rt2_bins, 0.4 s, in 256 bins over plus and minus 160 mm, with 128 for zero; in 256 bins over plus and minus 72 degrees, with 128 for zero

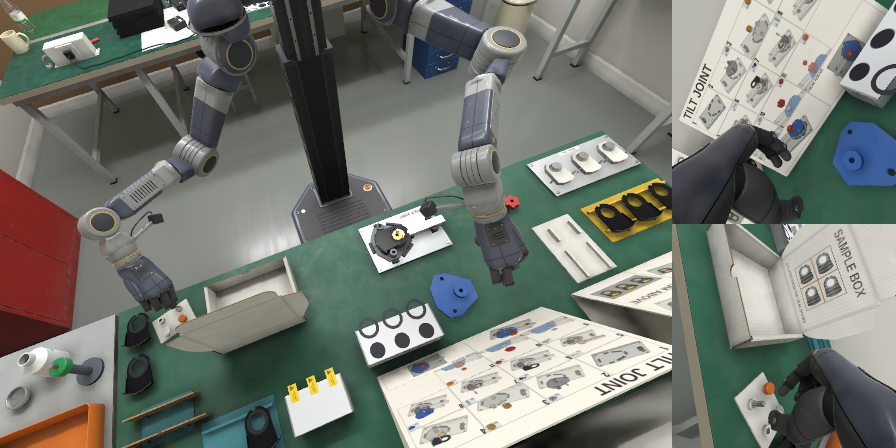R 480 -579 69, 21 -27 -94, 80 60 1, 10, tips 15 29 125, 15 64 126, 7 44 74, -10 40 66, -21 40 59. L 710 158 131, 6 30 -95, -98 19 0, 44, tips 15 -17 124, 24 -77 125, 6 -77 125, -10 -40 66, -22 -39 60. Base. Camera 869 -184 778, -51 9 -85, 34 93 -11

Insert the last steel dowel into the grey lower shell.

0 128 126 123 128 128 128 229 128 128 128 128 128 128 128 128 128 128 128 128 128 128 128 128 128 128 128 128 128 138 128 128 128 128 128 128 128 128 128 128 128 128 128 128 128 128 128 128
